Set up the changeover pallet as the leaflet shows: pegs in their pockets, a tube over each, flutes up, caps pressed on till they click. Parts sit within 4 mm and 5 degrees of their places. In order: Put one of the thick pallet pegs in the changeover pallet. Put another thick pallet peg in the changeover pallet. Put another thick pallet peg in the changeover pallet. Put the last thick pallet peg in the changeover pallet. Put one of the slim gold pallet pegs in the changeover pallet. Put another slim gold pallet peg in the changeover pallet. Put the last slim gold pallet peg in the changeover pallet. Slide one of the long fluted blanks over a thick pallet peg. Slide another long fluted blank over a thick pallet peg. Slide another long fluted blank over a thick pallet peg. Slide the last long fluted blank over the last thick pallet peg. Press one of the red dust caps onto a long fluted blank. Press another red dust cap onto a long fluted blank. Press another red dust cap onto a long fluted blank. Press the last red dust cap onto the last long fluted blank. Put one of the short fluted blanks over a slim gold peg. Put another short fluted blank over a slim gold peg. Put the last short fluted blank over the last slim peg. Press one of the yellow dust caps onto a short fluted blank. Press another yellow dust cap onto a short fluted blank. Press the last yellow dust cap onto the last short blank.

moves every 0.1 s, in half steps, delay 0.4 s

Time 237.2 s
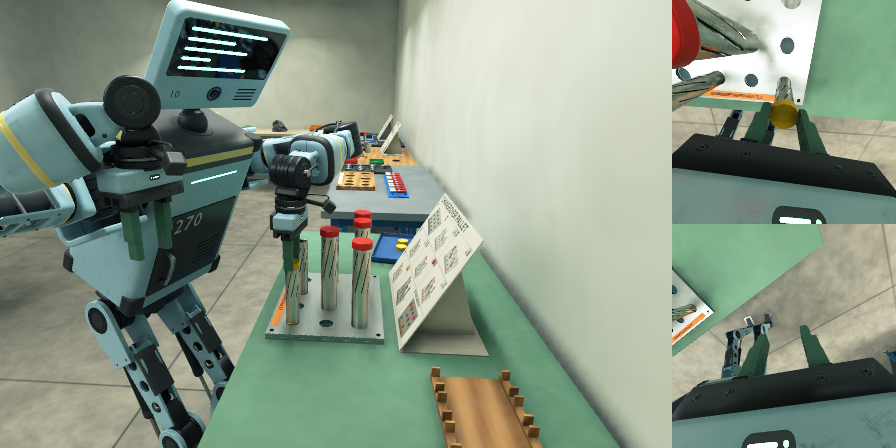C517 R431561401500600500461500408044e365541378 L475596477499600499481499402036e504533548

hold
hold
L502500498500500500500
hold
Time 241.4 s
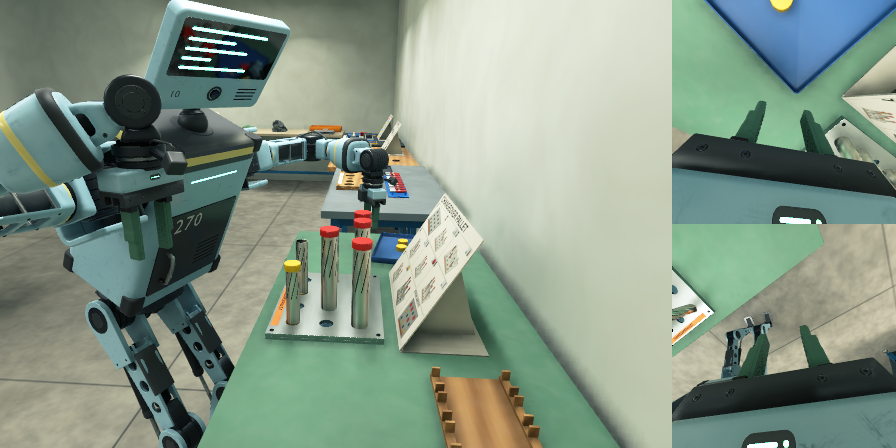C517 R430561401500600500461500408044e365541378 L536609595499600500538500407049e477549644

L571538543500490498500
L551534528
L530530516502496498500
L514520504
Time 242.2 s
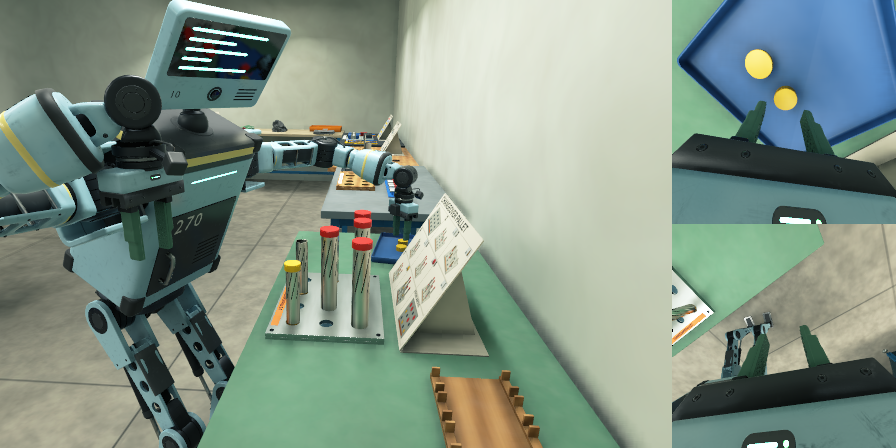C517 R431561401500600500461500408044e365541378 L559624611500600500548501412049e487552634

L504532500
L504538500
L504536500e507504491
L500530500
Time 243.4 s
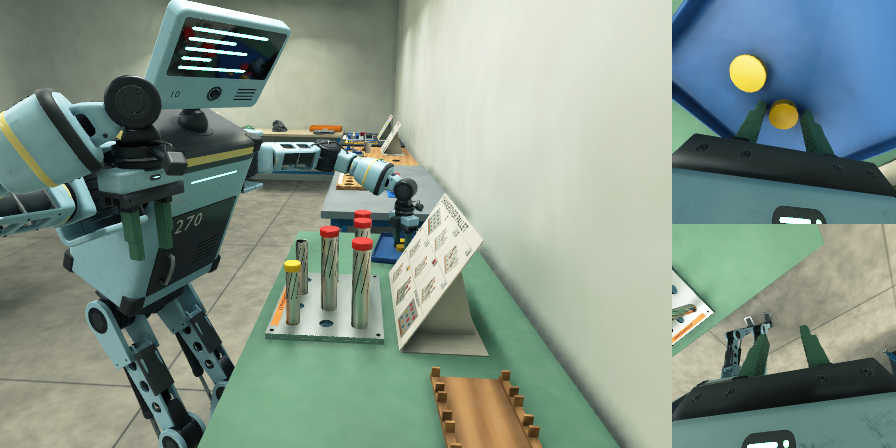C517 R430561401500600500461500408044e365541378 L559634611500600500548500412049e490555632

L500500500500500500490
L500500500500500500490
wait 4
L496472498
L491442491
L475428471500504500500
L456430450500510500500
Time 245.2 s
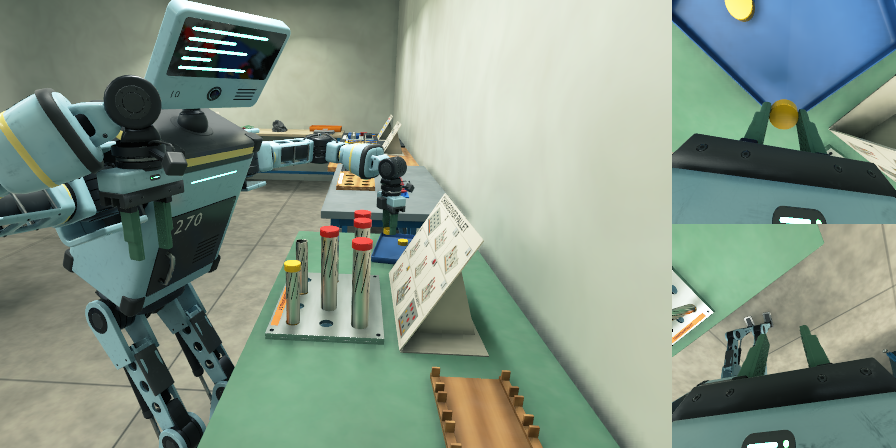C517 R430561401500600500461500408044e365540378 L542611590501600501538500407037e483548639

L433464421500512500500
L435462422500514502500
L433462421500514502500
L435462424500512500500e536468454
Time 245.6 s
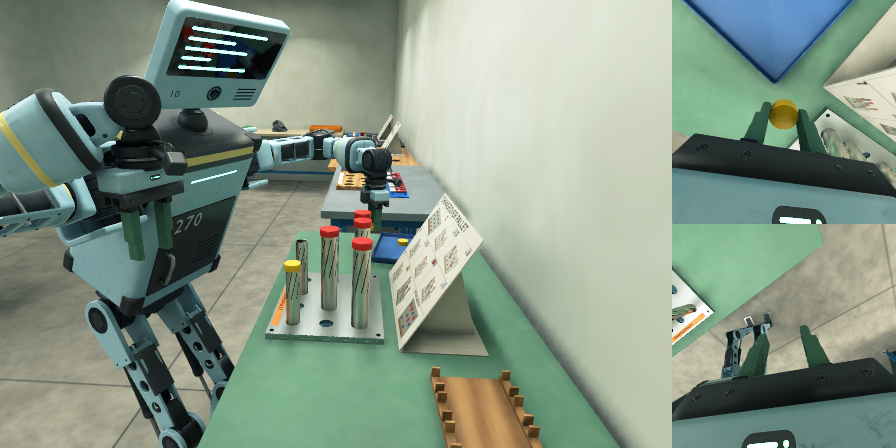C517 R431561401500600500461500408044e365541378 L525601570501600500528500404037e485545636

L437462424500512502500
L435462424498512502500
L433462423498512500500
L435462424500512500500e533460425
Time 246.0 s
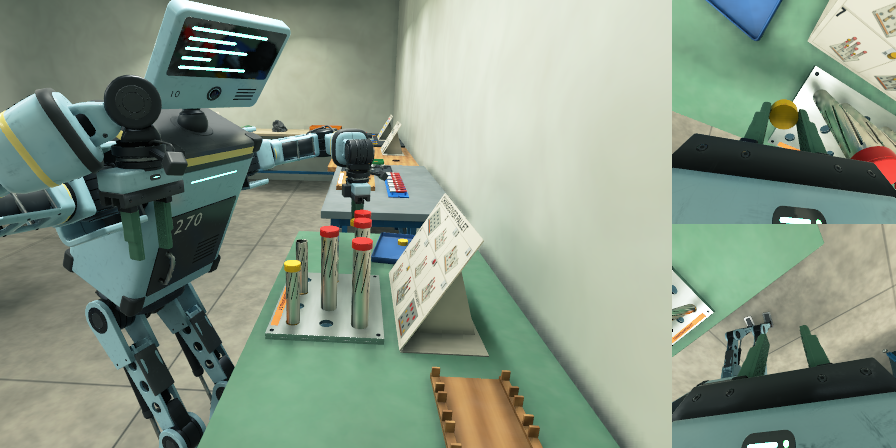C517 R431561401500600500461500408044e365541378 L511592553501600501518500402037e492540627

L437462422500512502500e528452419
L437464424500512502500e523456412
L440468430500512500500
L449474437498510500500
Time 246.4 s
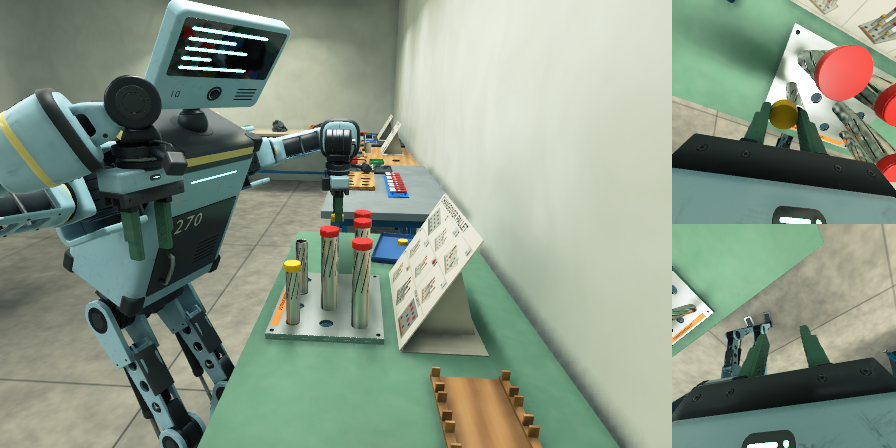C517 R431561401500600500461500408044e365541378 L498585538501600500510500401037e500532612

L463490455498506502500
L477504475500504502500
L491508489
hold
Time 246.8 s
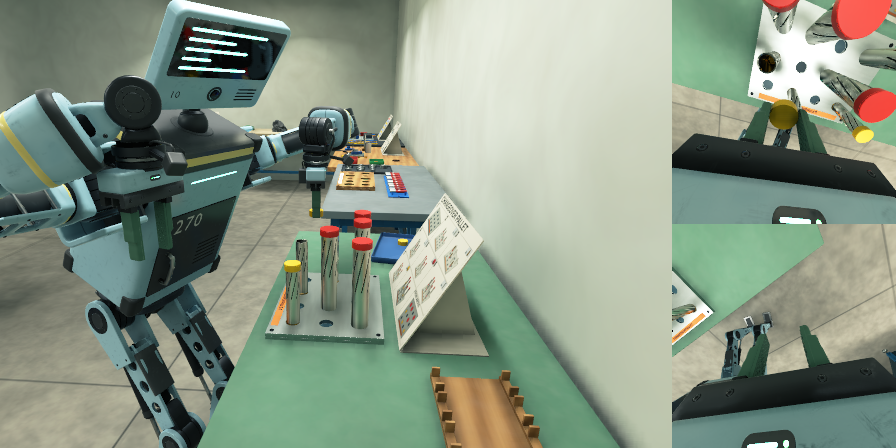C517 R430561401500600500461500408044e365541378 L484577522501600500501500400037e504524594

L500500500
hold
L500502500
L498520502499500508500
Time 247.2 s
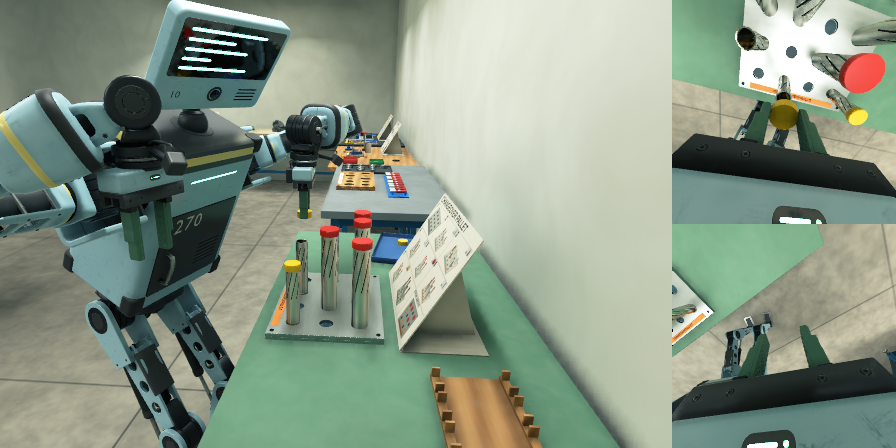C517 R431561401500600500461500408044e365541378 L480577516500600500498500400037e505524589

L494538501500500518500
L494548501499500524500
L498552500499500524500
L498544500500500518500
L496534500501500512500
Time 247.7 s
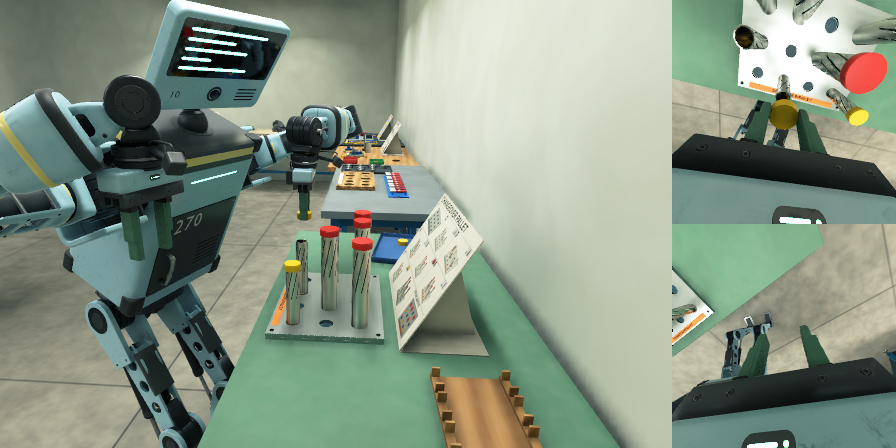C517 R430561401500600500461500408044e365541378 L479581517493600500498500400037e506527590

L498524500499500506500e502510504
L498516500500500502500
L496506502
L492502501500500498500
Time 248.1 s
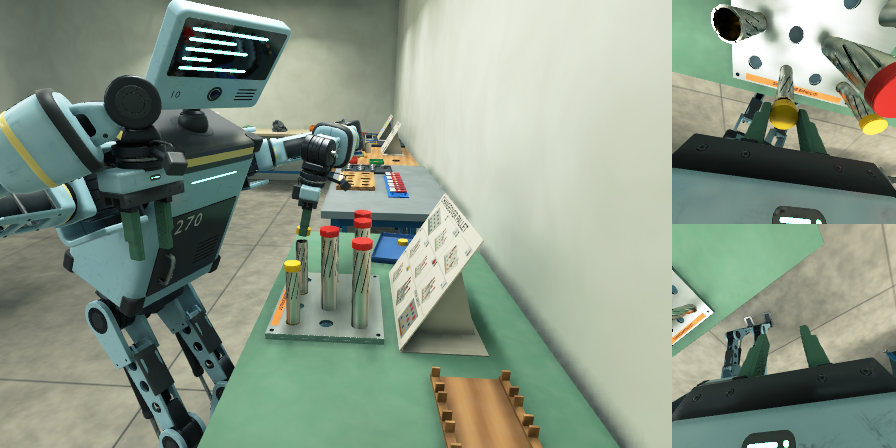C517 R431561401500600500461500408044e365541378 L479591517479598500498499400037e508536591

L494504499499500490500
L498506500500500480500
L500508500499500472500
L500508500498500469500
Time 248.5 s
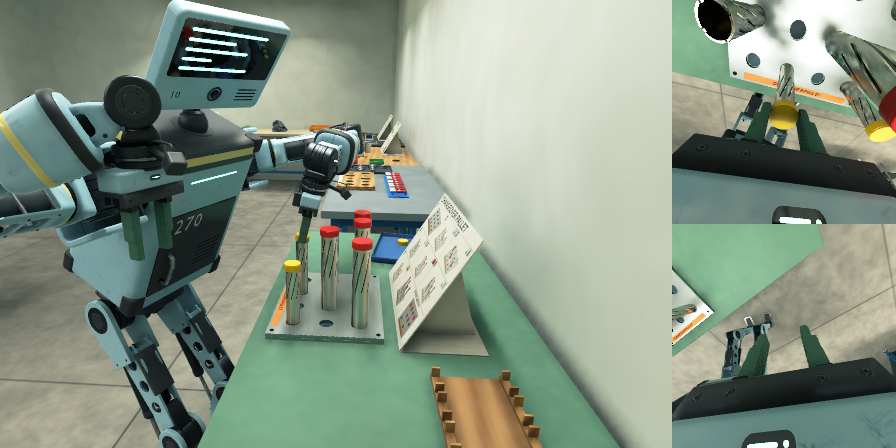C517 R431561401500600500461500408044e365541378 L478593517479598500498499400037e508536591

L502508500498500482500
L502510500
L500514500
L500514500
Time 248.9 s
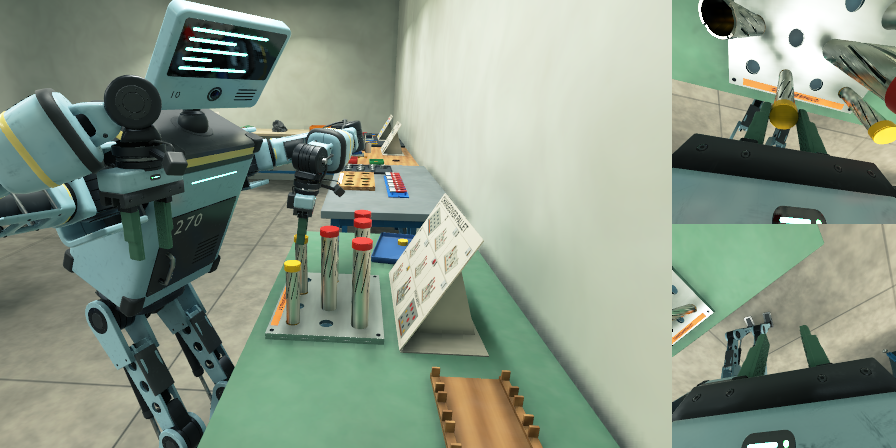C517 R430561401500600500461500408044e365541378 L477595517498600499498499400037e508533588

L500514502
L500520502
hold
hold
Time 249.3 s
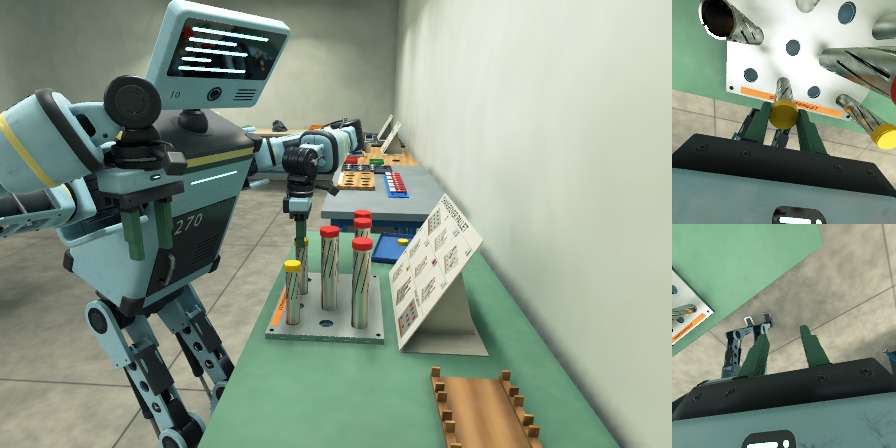C517 R431561401500600500461500408044e365541378 L478597516500600499498499400037e508533587

L502500500500500500500
hold
hold
hold
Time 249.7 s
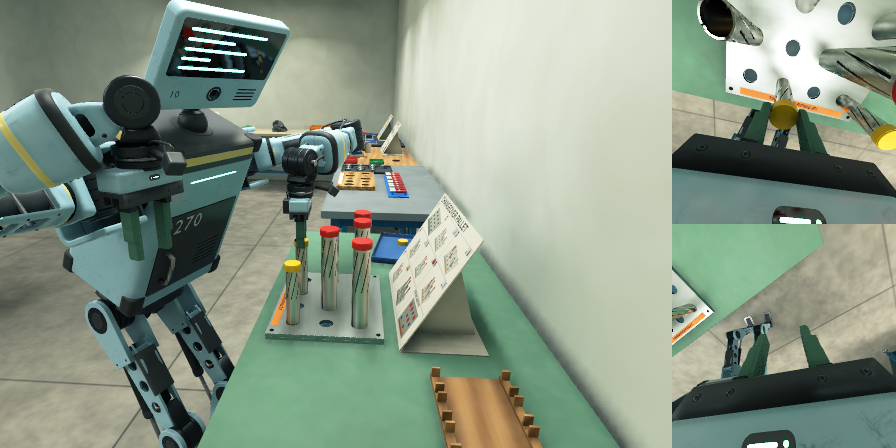C517 R430561401500600500461500408044e365541378 L478597516501600499498499400037e508533587

L500502500500500500513
hold
L500500498
hold
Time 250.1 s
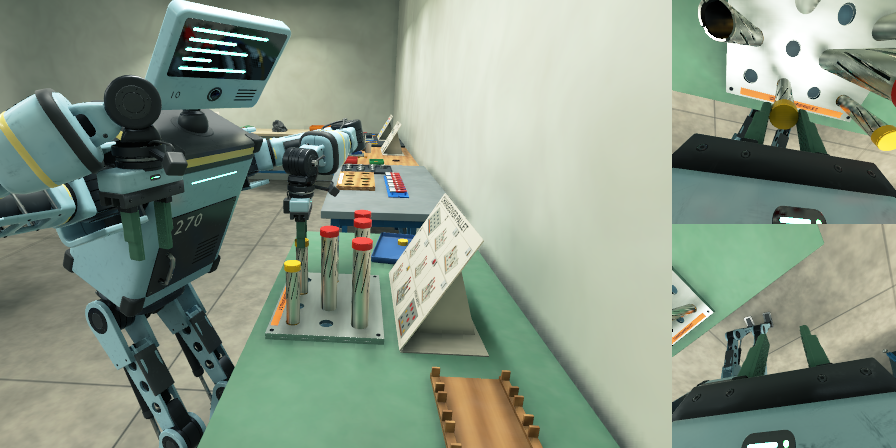C517 R430561401500600500461500408044e365541378 L478597517501600499498499400037e508533587

L500498500
L500484502
L500466504
L510448515
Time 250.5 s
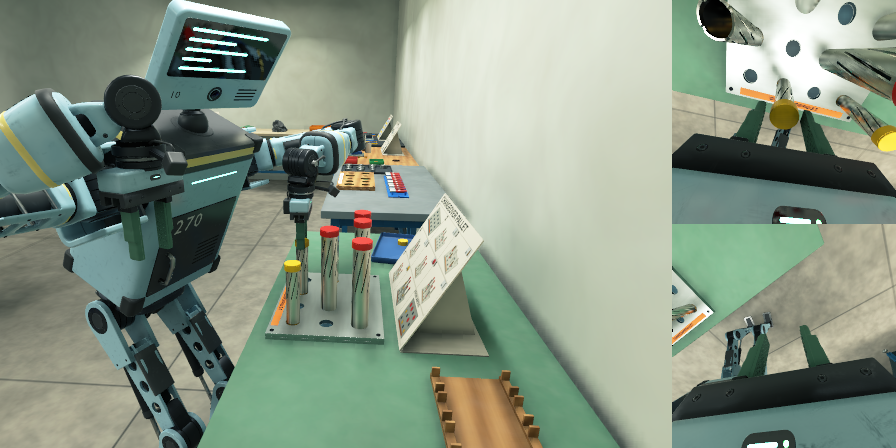C517 R431561401500600500461500408044e365541378 L478597516500600499498499400050e508534587

L526436535502500500500
L543454558
L560484574
L565506580e470524601
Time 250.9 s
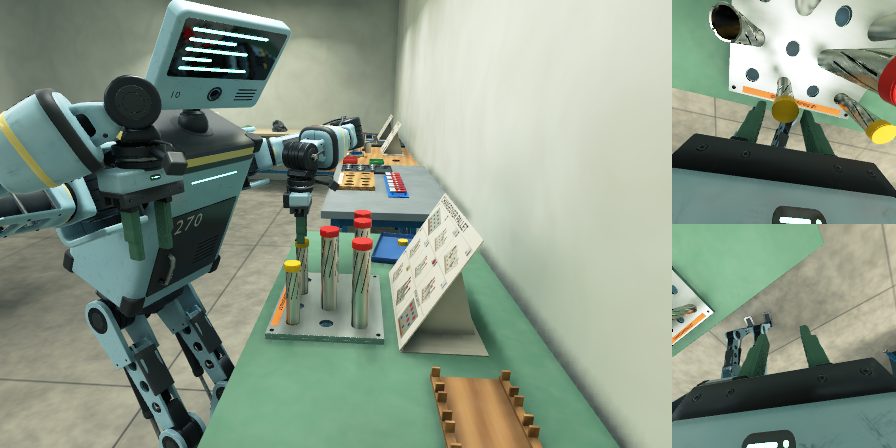C517 R430561401500600500461500408044e365541378 L479590518501600499498499400050e507530590

L564516582
L563520580
L563522580
L565520580500500500500
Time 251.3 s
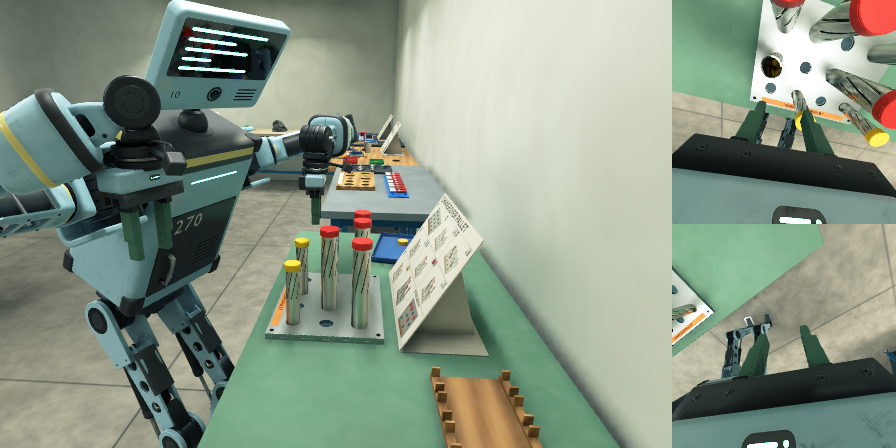C517 R431561401500600500461500408044e365541378 L493585536500600499498499400050e501532610

L565520580
L563520580
L565520580
L565520580
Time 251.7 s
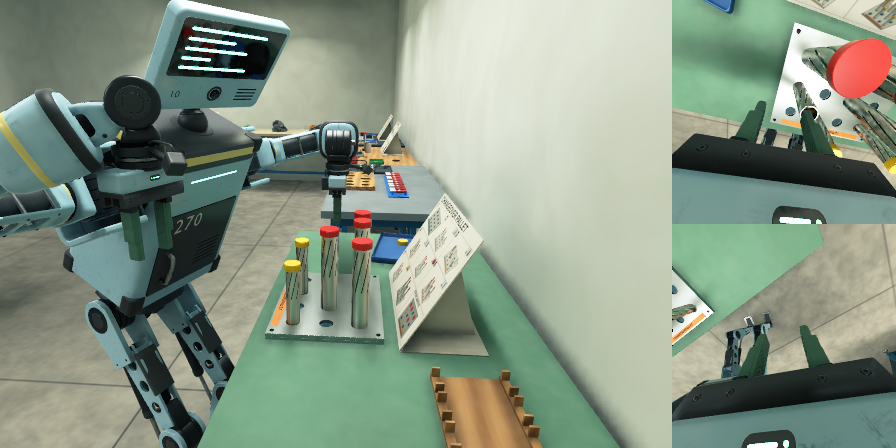C517 R430561401500600500461500408044e365541378 L505589552500600499498499400050e492540628

L563520580502500500500
L565520580
L565520580e482504518
L565520580e484502512
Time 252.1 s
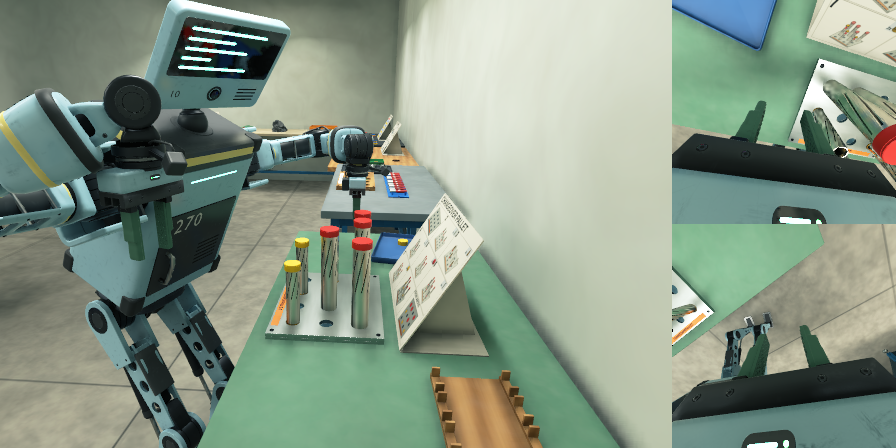C517 R430561401500600500461500408044e365541378 L521594572500600499498499400050e483546638

L565520578e491504507
L565522580
L565524580
L565528578
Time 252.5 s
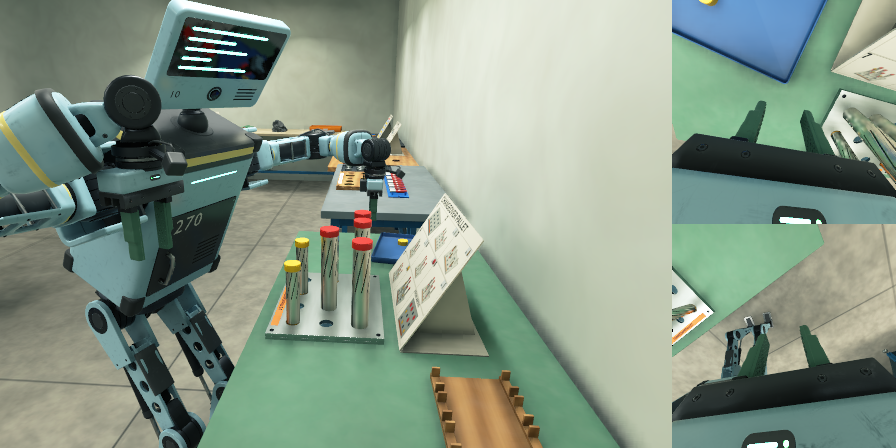C517 R430561401500600500461500408044e365541378 L533598588500600499498499400050e479547642

L563532576
L561540574
L558548568
L550558556e529504473
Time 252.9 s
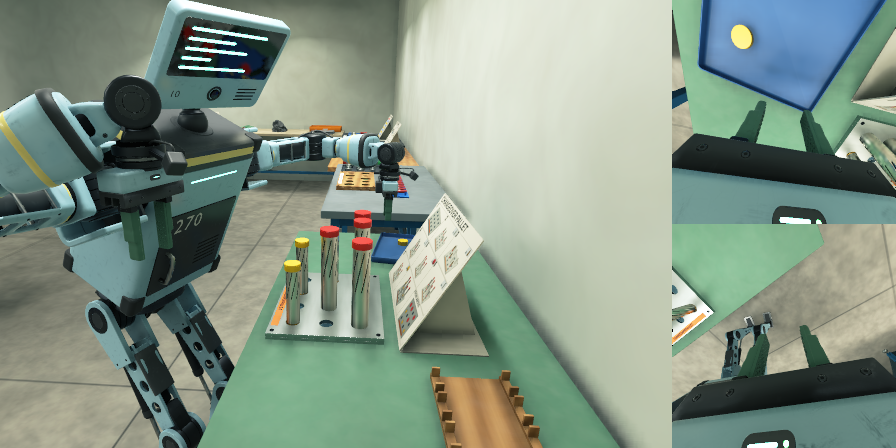C517 R430561401500600500461500408044e365541378 L549605609500600499498499400050e479549642

L537564543
L523554523
L511542507
L504522500
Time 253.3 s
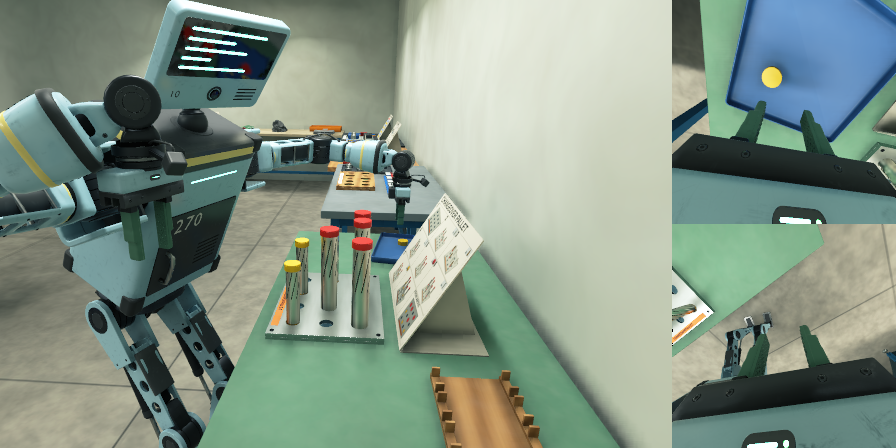C517 R431561401500600500461500408044e365541378 L559615622499600500498500400050e485550637

hold
hold
L502500498
hold
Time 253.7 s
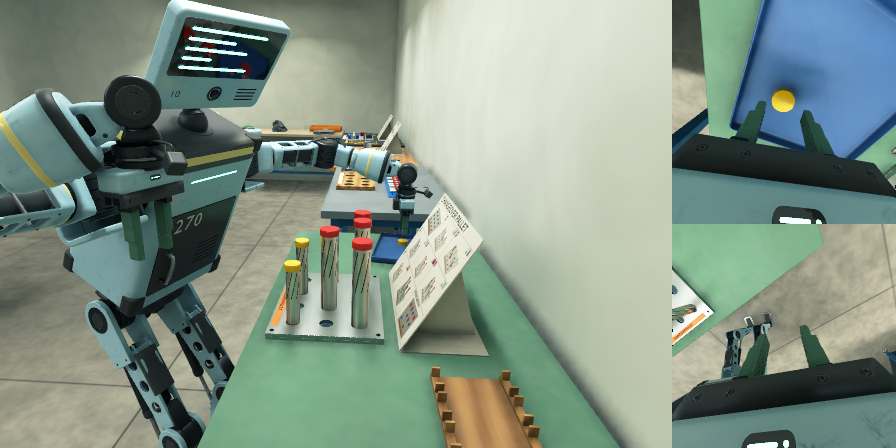C517 R431561401500600500461500408044e365541378 L563624626500600500498500400050e488553634

L500506498
L500520500
L502534502
L502538502
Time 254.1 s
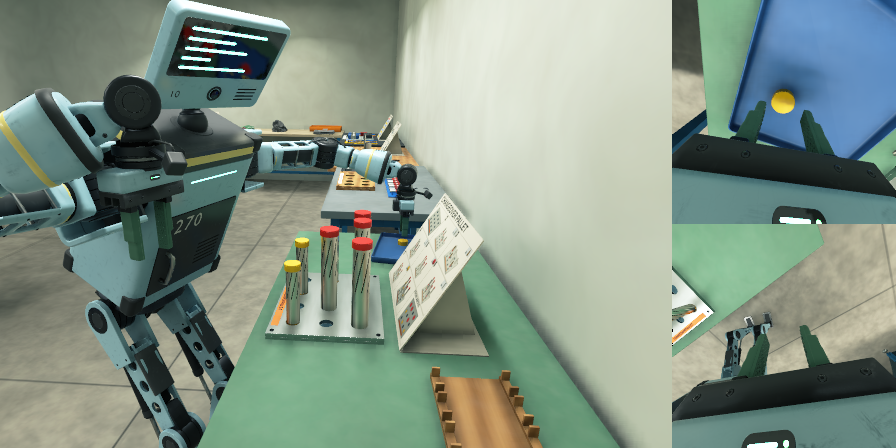C517 R431561401500600500461500408044e365541378 L563624626500600500498500400050e488553634

L500534502
L500526500
L500516500
hold
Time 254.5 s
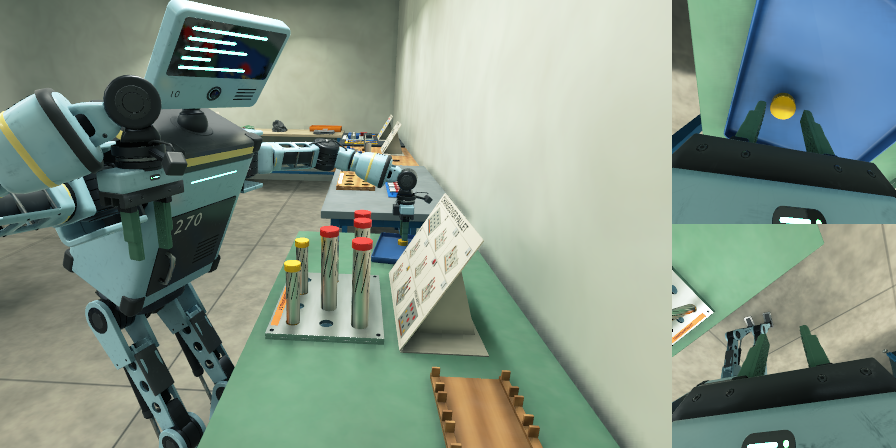C517 R431561401500600500461500408044e365541378 L563630626500600500498500400050e489555632

L500502500
L500502500500500500460
L500500500500500500460
L500500500500500500460
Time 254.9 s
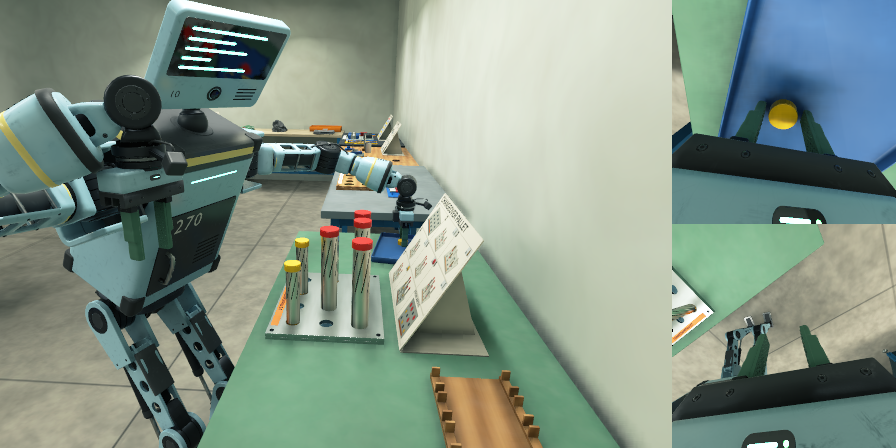C517 R431561401500600500461500408044e365541378 L563634626500600500498500400050e490556632

L500500500500500500490
L500500500500500500490
L500500500500500500490
hold
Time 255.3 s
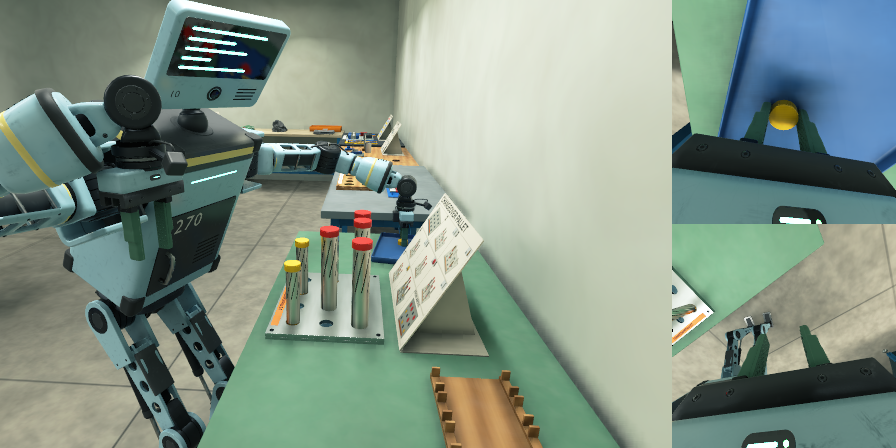C517 R430561401500600500461500408044e365541378 L563634626500600500498500400036e490556631

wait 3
L498472498
L495444493
L486426480
L474418463
L464422447
L457430438
L452440432
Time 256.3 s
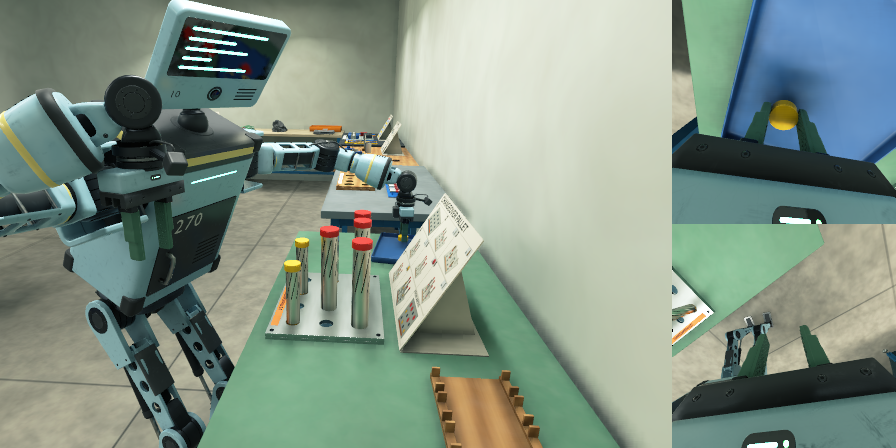C517 R431561401500600500461500408044e365541378 L562624624501600500498500400036e487553635

L448446427e488482513
L447452425
L447454423
L445458421
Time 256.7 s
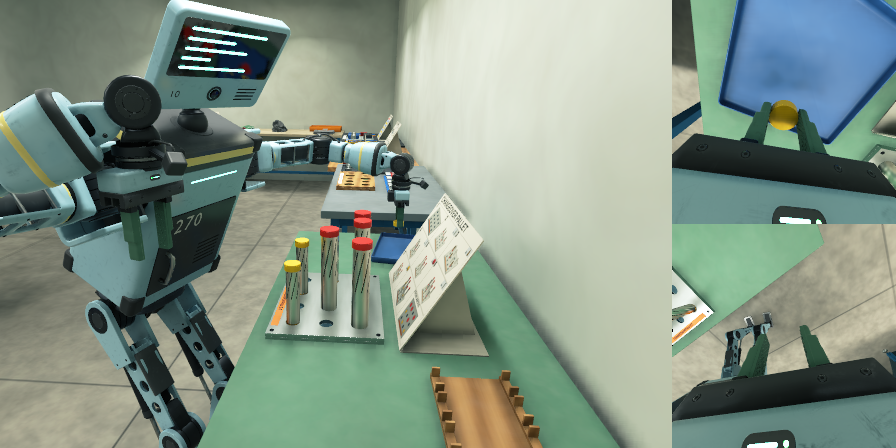C517 R430561401500600500461500408044e365541378 L554609613501600500498500400036e481550640

L443460419
L445462419
L447462421
L445462421
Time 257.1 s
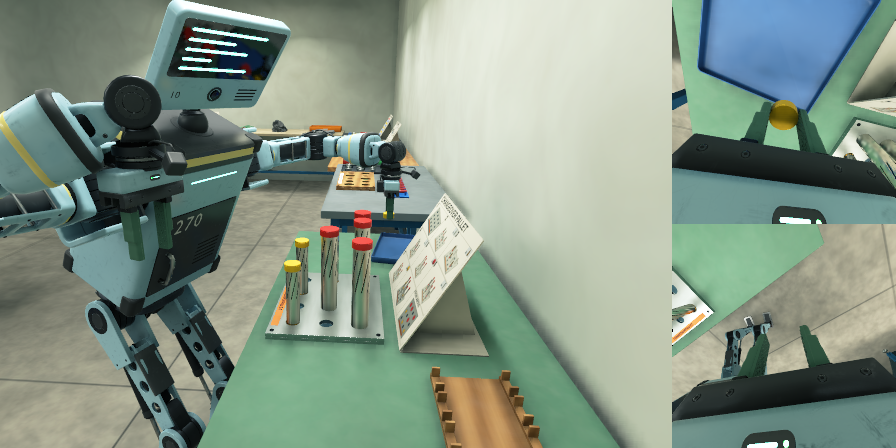C517 R430561401500600500461500408044e365541378 L542599596501600500498500400036e480547641

L445462421e527478473
L445460419e528472467
L445462421e529470461
L445464423e531470457
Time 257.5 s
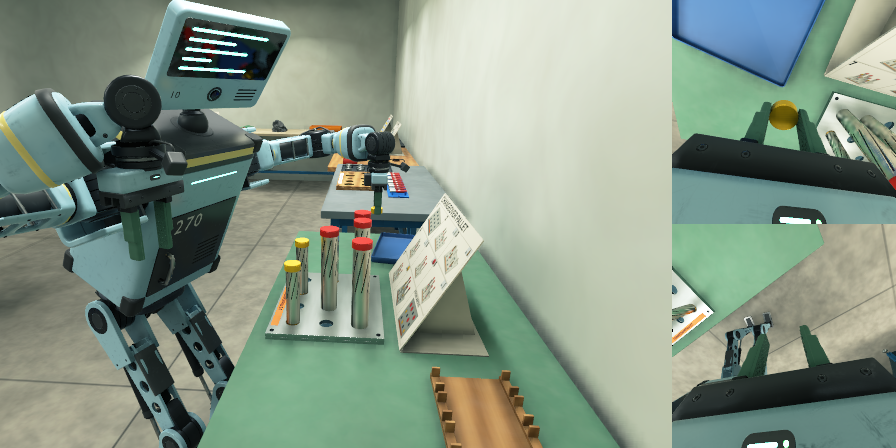C517 R430561401500600500461500408044e365541378 L530590578501600500498500400036e484544637

L445462421500500500500e534468450
L445462421e535468444
L445468421e532462439
L448484427e530472439
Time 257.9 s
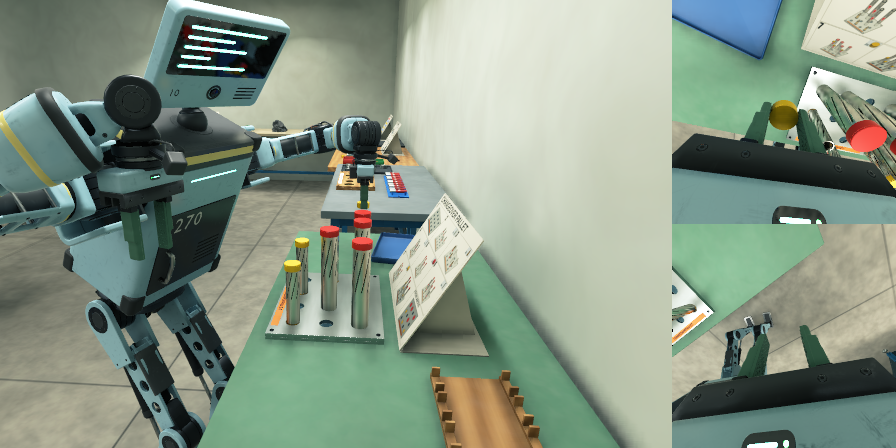C517 R430561401500600500461500408044e365541378 L518581560500600500498500400036e490538629

L457502438e525482447
L475516461
L488524482
L497516496
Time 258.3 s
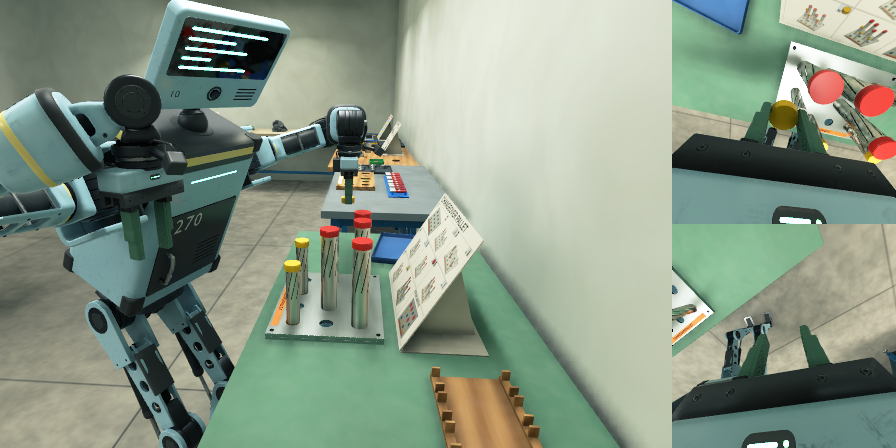C517 R430561401500600500461500408044e365541378 L506574543501600500498500400036e498531616

L500506500
hold
hold
L496520502501500510500
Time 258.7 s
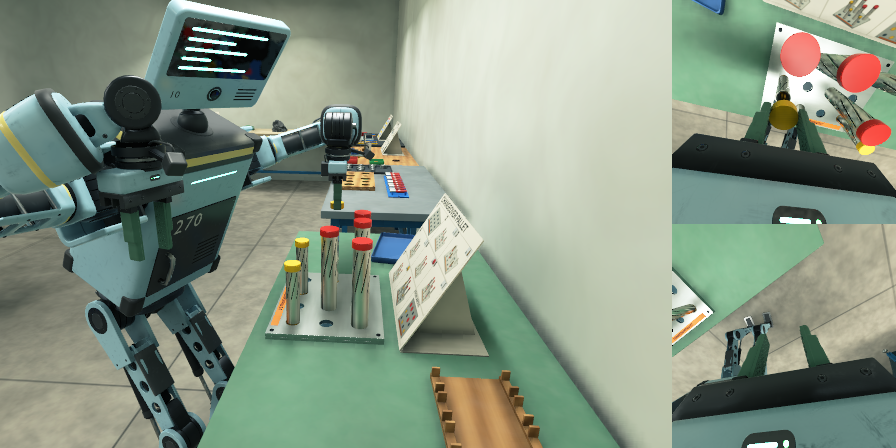C517 R431561401500600500461500408044e365541378 L501577535500600500498500400036e500530612

L494542501500500520500
L496552502499500524500
L498552502499500524500
L498544500500500518500
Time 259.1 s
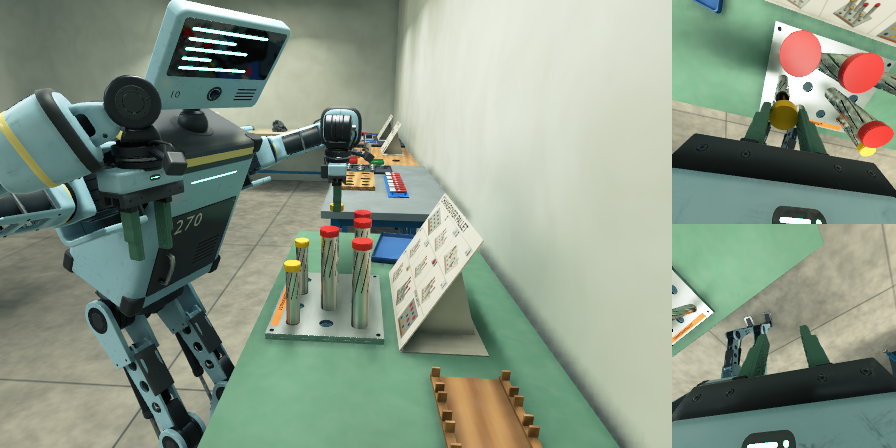C517 R430561401500600500461500408044e365541378 L500580535495600500498500400036e500531612

L498534500501500512500
L498522500501500506500
L498514500
L494508499
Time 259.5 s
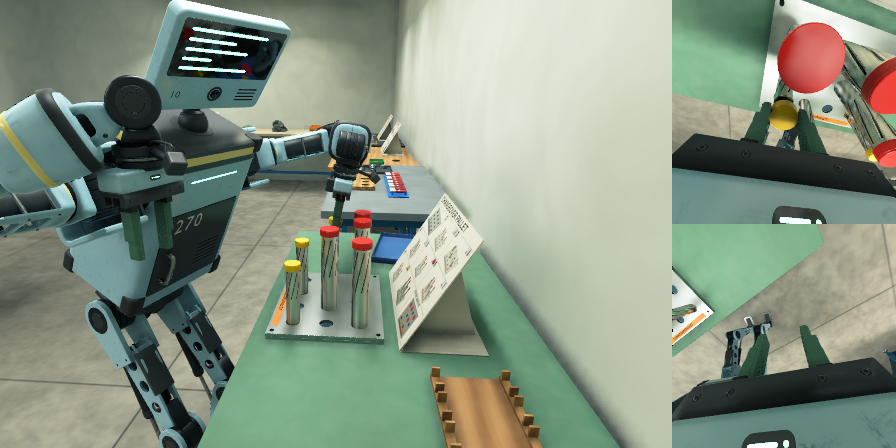C517 R431561401500600500461500408044e365541378 L500590536480598500498499400036e502539612

L492504501
L494504501499500490500
L498506500498500480500
L500506500497500471500e496488503
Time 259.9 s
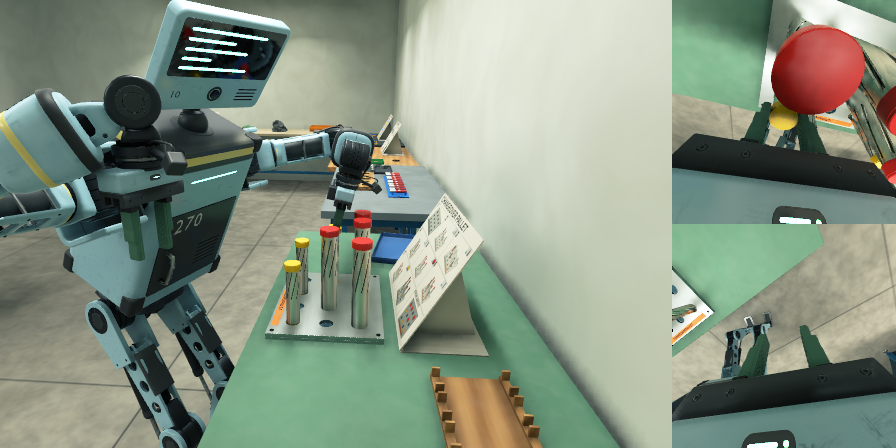C517 R431561401500600500461500408044e365541378 L499594535478597500498500400036e502540612

L500508500500500470500
L500510500500500482500
L502510500
L502512500500500500500
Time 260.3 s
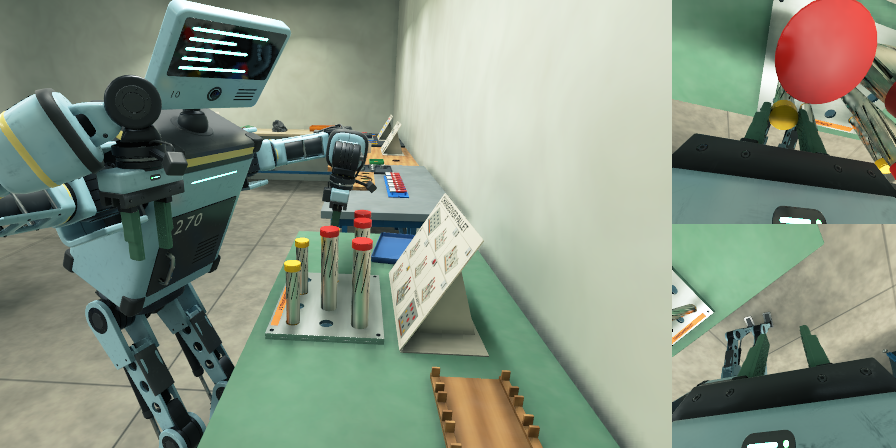C517 R431561401500600500461500408044e366541378 L499595536494600499498499400036e502539613

L500512500
L498516500
L500520500
L500520500
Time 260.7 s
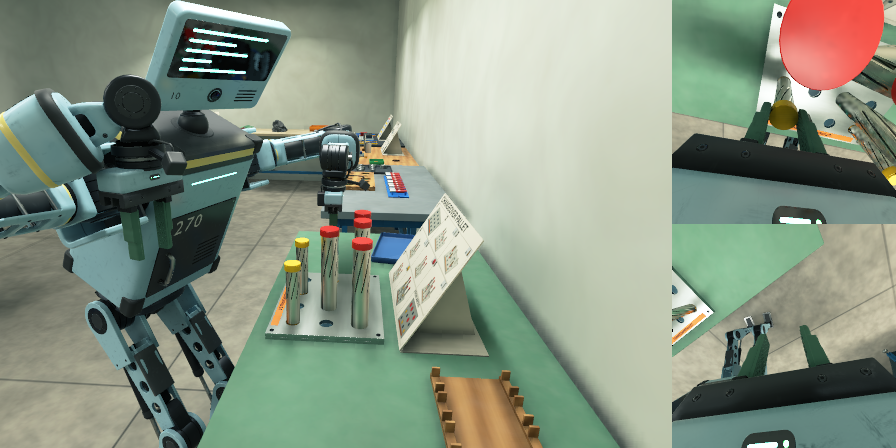C517 R431561401500600500461500408044e366541378 L499597536500600500498500400036e502539613

L500520500
hold
hold
L502502500500500500500
hold
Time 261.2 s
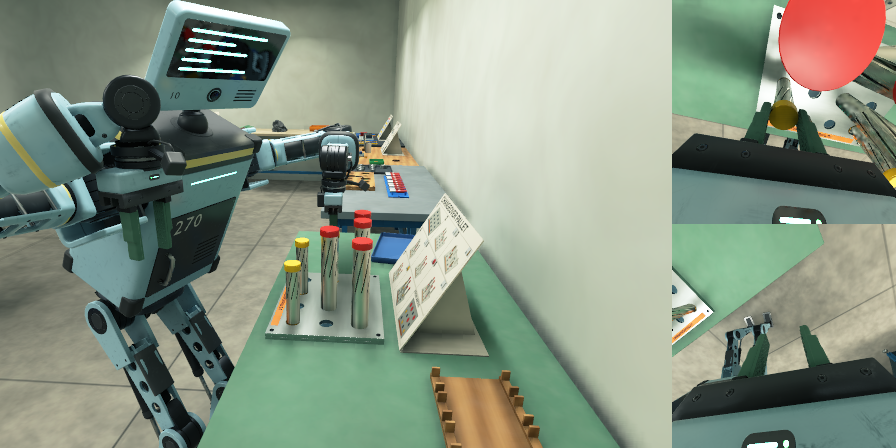C517 R430561401500600500461500408044e366541378 L499597535500600500498500400036e502539612

hold
hold
hold
L500500500
hold
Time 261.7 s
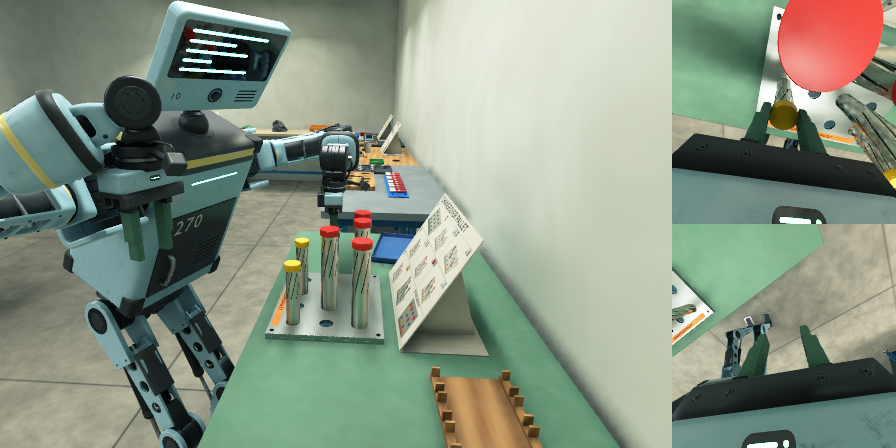C517 R431561401500600500461500408044e366541378 L499597535500600500498500400036e502539612

hold
hold
L500500500500500500513
hold
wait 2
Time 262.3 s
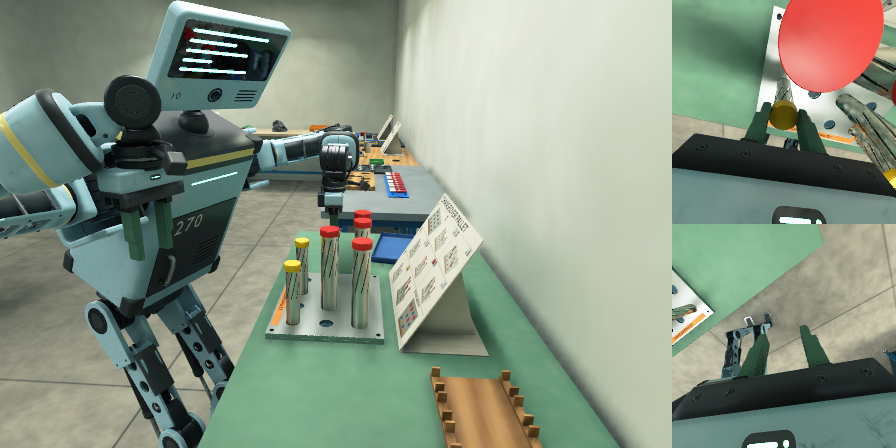C517 R431561401500600500461500408044e366541378 L499597536500600500498500400036e502539612

L500498500
L500486500
L496470502500500502540
L483446506500500502540
L468428512500500500540
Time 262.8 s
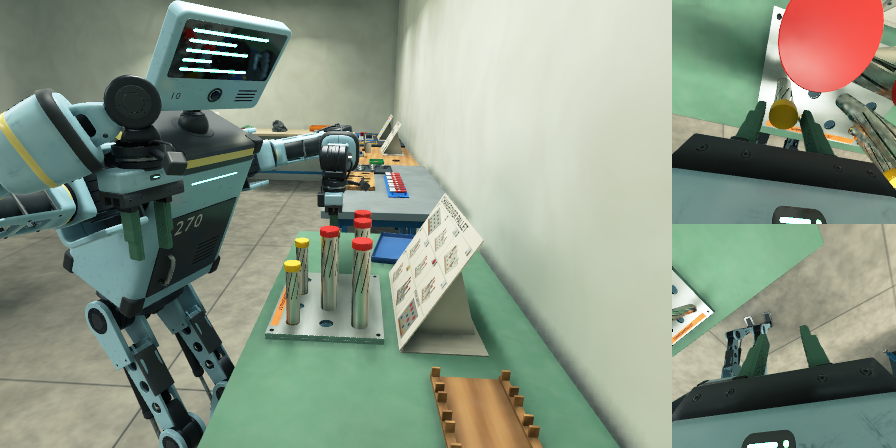C517 R430561401500600500461500408044e366541378 L499597536500600500498500400049e502539612

L453424518500500498540
L441426521500500500529
L437424523e480458516
L439426523e478456511
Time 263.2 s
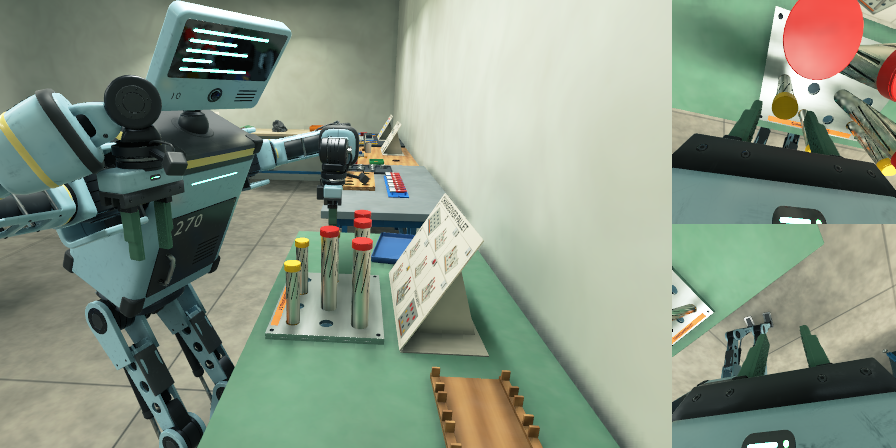C517 R431561401500600500461500408044e366541378 L495586537500600499498499400081e500535614

L445432521e481462510
L451442518e483468506
L464456514e488476503
L477472509e490482501
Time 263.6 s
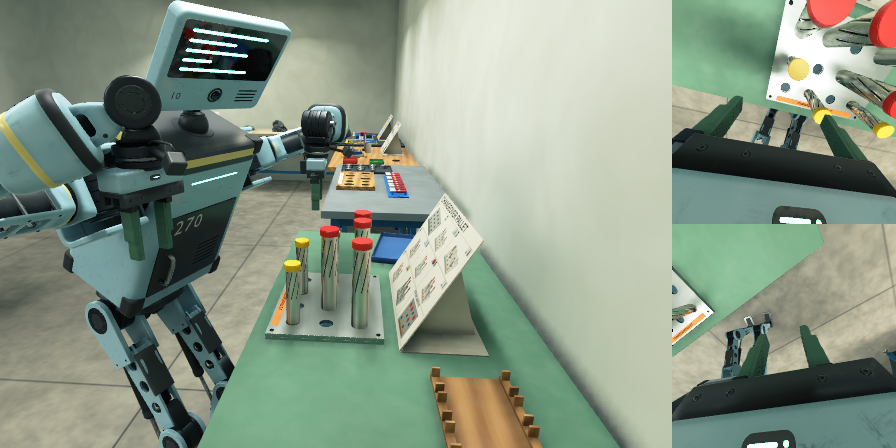C517 R431561401500600500461500408044e366541378 L484571541500600499498499400110e496526617

L487486505e496492500
Le500498498
hold
hold
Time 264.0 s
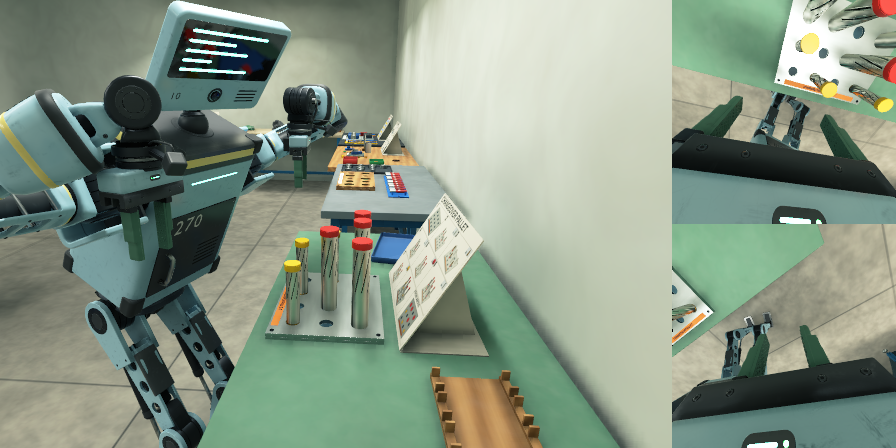C517 R430561401500600500461500408044e366541378 L474559545500600499498499400110e493520618

hold
hold
hold
hold
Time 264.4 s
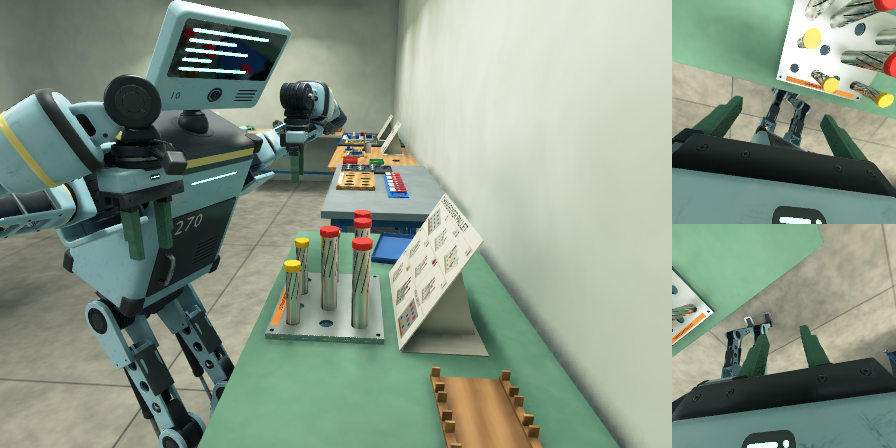C517 R431561401500600500461500408044e366541378 L473558545500600499498499400110e493520618

hold
hold
hold
hold
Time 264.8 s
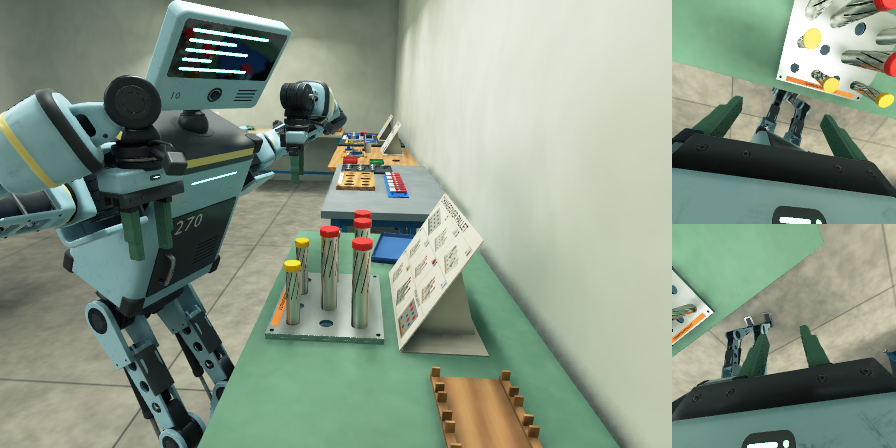C517 R430561401500600500461500408044e366541378 L473558545500600499498499400110e493520618

hold
hold
